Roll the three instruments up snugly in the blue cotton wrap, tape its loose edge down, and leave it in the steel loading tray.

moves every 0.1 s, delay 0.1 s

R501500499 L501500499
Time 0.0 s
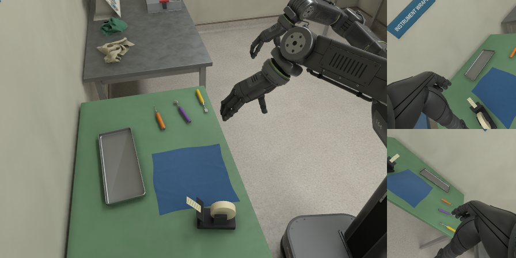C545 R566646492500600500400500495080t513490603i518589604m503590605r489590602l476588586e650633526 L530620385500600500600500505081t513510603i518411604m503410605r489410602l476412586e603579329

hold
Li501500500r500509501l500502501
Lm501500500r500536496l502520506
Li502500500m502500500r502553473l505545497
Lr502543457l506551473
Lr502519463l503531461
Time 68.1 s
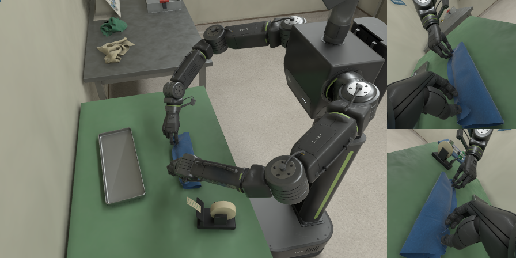C545 R478722459500600498488498401031t513518605i522561606m505562605r492535553l482533549e522652536 L486722411499600501548501412029t513480605i521439606m505438606r492467553l482468548e556652356

Lr500500502
Rl500500501 Lt500502500l500500501
Rr500499501
hold
R501498500 L501499500
R500494500 L500495500
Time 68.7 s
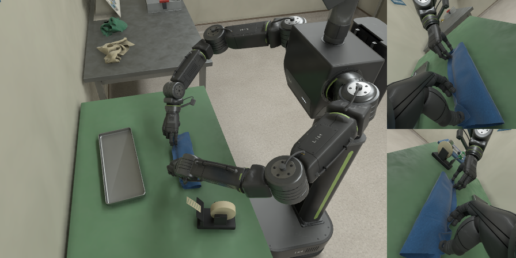C545 R478722459500600498488498401037t512514605i520564605m505564605r492534555l482533550e522652536 L486722411499600501548501412038t513486605i520435605m506436605r492467555l482467550e556652356

R499489501500503500500e498490502 L499490499500497500500
R499485501500508500500e497483504 L499485499500492500500
R499485502501514500500e497480505 L500485499500487500500
R501489502501518499500e499480507 L502488498499483500500
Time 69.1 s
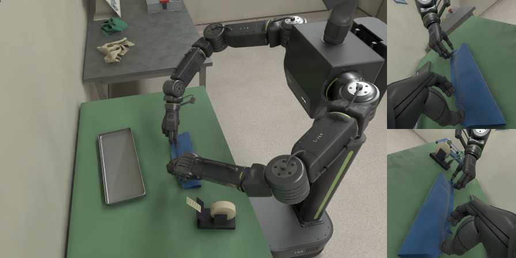C545 R477718459500600498482498402038t512514605i520564605m505565605r492534555l482533550e522647537 L485718410500600501553501415038t513486605i520435605m506436605r492467555l482467550e557648355

R503493503501520499500 L504492498499480499500
R504496504501521499500 L506496499499479499500
R504497504501521499500 L506498499500479499500
R504498504501521499500 L506499499500479499500
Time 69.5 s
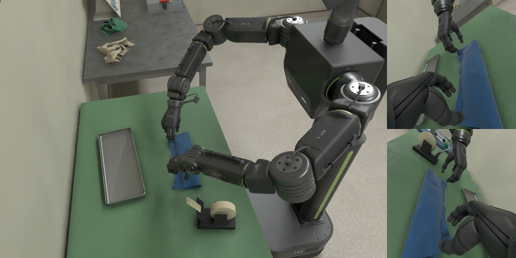C545 R478716460500600500459500409038t512514605i520564605m505565605r492534555l482533550e522641539 L487716410500600500571500430038t513486605i520435605m506436605r492467555l482467550e557642352

R505499503501521499500 L506499498500478499500e502492497
R505499503501521500500 L506499499499478499500e501494498
R504499504501521500500 L506499499499478499500e502500498
R504499504500522500500 L506499499500479499500
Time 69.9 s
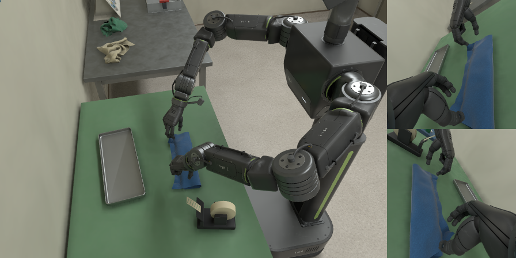C545 R479715461501600501438502422038t512514605i520564605m505565605r492534555l482533550e522640541 L488715409501600500587499450038t513486605i520435605m506436605r492467555l482467550e558640351

R504499504500522499500 L506498499500479499500
R504500503501522499500 L506499498500479499500
R504500503501521499500e500503499 L505499498499478499500
R504499504501521500500 L505499498499478500500
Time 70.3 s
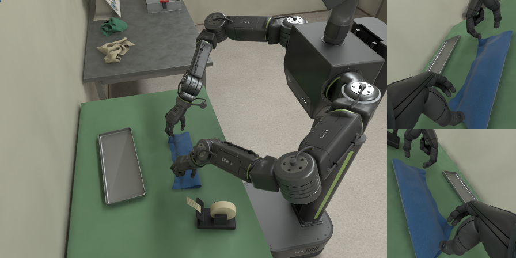C545 R480715463503600501420503440038t512514605i520564605m505565605r492534555l482533550e523643542 L490714409503600500596497473038t513486605i520435605m506436605r492467555l482467550e559643351

R504499503501517500500 L505500499499482500500
R503500502500511500500
hold
R501500500500501500500
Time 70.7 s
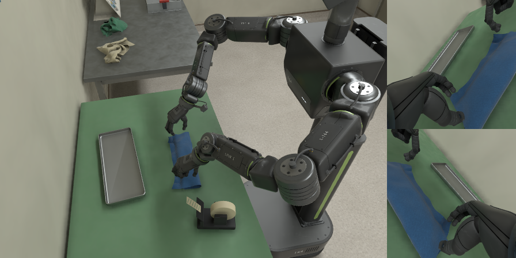C545 R481714463503600501410503456038t512514605i520564605m505565605r492534555l482533550e523644541 L491714408503600500600497492038t513486605i520435605m506436605r492467555l482467550e559644351

hold
hold
R500516500t500502500m500499500 L500516501t500499499i500501500m500501500
R499531499500501500500t501507499i500497500m500497499r500500499l500500499 L499530502500501500500t500494499i499502500m500502500
R499536500t500503500i500498500m500498500r499500500l501500500 L499535502t500497500
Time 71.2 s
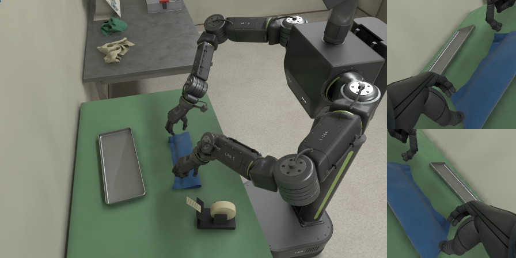C545 R481717463503600501410503457036t512515605i520564605m505564605r492534555l482533550e523646540 L491717408503600500600497492037t513485604i520436605m506436605r492467555l482467550e559647352

R499528500t500503500l501500500 L500528501500501500500i500501500e497513507
R501516500t500507499i500496500m500496500r500501499l500500499 L501516500t500494499i500503500m500503499r500499499l501500499
Rt500501500i500499500m500499500r500501500l500500501 Lt499500500i500499500m499500500r500499500l501500501
Rt500506499i500496499m500497499r500500499l500500499 Lt500495499i500502500m500502500l501500500
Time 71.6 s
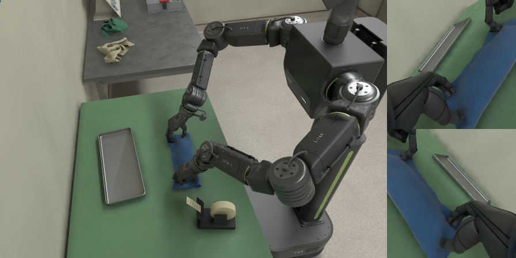C545 R481726463503600501410504458026t513521604i520561605m505561605r492534555l482533549e523650538 L491726409503600500600497491029t513480604i520438605m506439604r492466555l482467549e558650354

Rt501507498i500495499m500496499r500500498l500500498 Lt501492499i500504500m500504500r500500498l500499498
Rt500505499i500497500m500497499 Lt501488498i500506500m500506499l500500498
Rt500501500m500499500r500500498l501500498 Lt500491498i500505499m500505499l500500498
Rt500498501r500500498l501501498 Lt500497500r500500498l500500498
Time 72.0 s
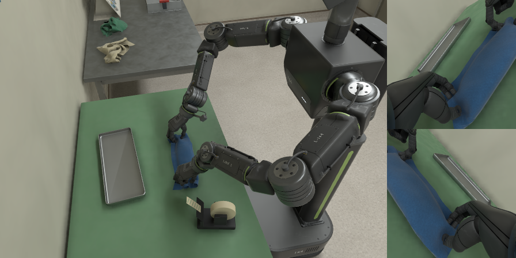C545 R481726463503600501410503458018t513526603i520557605m505557604r492534553l482533548e523650538 L491726409503600500600497491017t514472603i520442605m505443604r492466553l482467548e558650354

Rr500501498l500501499 Lt499502501i500501500m500501500r500500498
Rt500498501r500501500 Lm500500501r500500498l500500498
Rr500500501l500500501 Lt499503501r500499498l500499499
Lt500503501r500499499
Rr500500501l500499501 Lr500500501l500500501
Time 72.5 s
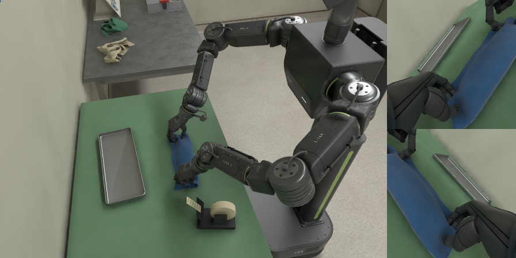C545 R481726463503600501410504458020t513525604i520557605m505558604r492534553l482533547e523650538 L491726409503600500600497491016t513473604i520444605m505445605r492466551l482466546e558650354

Rr500500501l500499501 Lr500500502l500500502
Rt500498500r500500501 L501502500t500502500r500500502l500501502
Rr500500501l501500501 L501503500r500500502
Ll501500501
hold
Rr500500501 Lt500502501r500500501l500500501
Li500499501
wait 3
Li500499500
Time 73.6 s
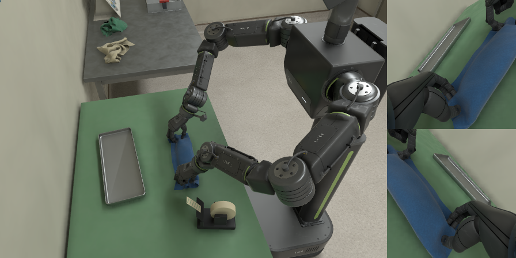C545 R481726463503600501410503458021t513523604i520557605m505558604r492534555l482533549e523650538 L491726409503600500600497491017t513474604i520444605m505445605r492466554l482467549e558650354

Rl500500501
hold
Rt500502500i500499500m500499500 Lt500499500i500501500m500501500
R502502501t500506499i500497500m500497500r500500499l500500499 L502503500t500495498i500503499m500503499
Rt501511497i499495499m500494499r500500498l500500498 L503503500t501490497i500505499m500506498r500500498l501500498
R503502501t501512496i499494498m500494498 L504503500t501488497i499506499m500506498
R503502500t501510497i499495498m500495498r500500498l501500498 L504502500r500500498
R504501500i500496499m500497499r500500498l501500498 L504502500i500503499m500503499r500500498l500500498
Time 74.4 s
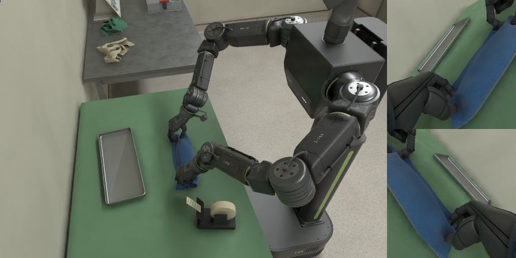C545 R481726463503600501410503458004t514534601i519552604m505552603r492534553l482533548e523651539 L492726409503600500600497491002t514464601i519450604m505450603r492466552l482467547e558651354

R504500501r500500498 L504502500t500496498i500504499m500503499r500500498
R504500501i500497500m500498500r500500498l500500498 L504502500t500496498r500500498l500500498
R504501501t500503500r500500498 L504502501r500500498l500499498
Ri499496499m500498500r500500498l500500498 L504502500m499503500r500500498
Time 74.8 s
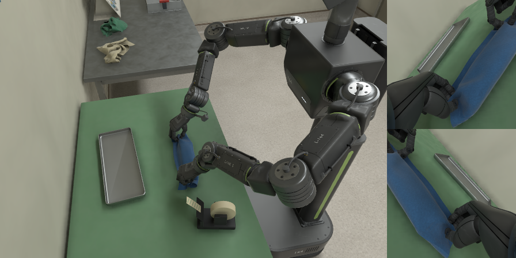C545 R482726464503600501410503458000t514537601i519550604m505549603r492534550l483533545e523651539 L493726409503600500600497491000t514463601i519450604m506451603r492466550l482467545e559651353

R503501501t500504499m500497500r500500498 L504502500t500495499
Rt500504498i500495499l500501499 Lr499499499l500499499
R502499500t500505498i500495499m500497499r499501499 L502500500t500494498i500504499m500503499
R502494501m500497499 L502494500i499505499m500504499r500499499
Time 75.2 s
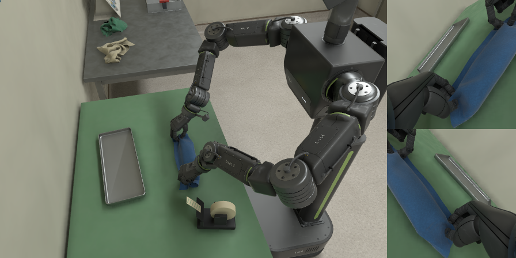C545 R483726464503600501410503458000t514537601i519550604m505548603r492534548l482534544e524651540 L493726409503600500600497491000t514463602i519450604m505452604r492465548l482465543e559651353

R503487501i499495499l500501499e499490503 L502488499t500494498r500499499
R505482502m500497499r500501499 L503482499i499505499
R507481502500500501500t500506498m500497499 L505481500500500501500t500493497m500504498r500499499
R509482502499500503500i499495498m500497499r500501499 L508481501500500503500i500506498
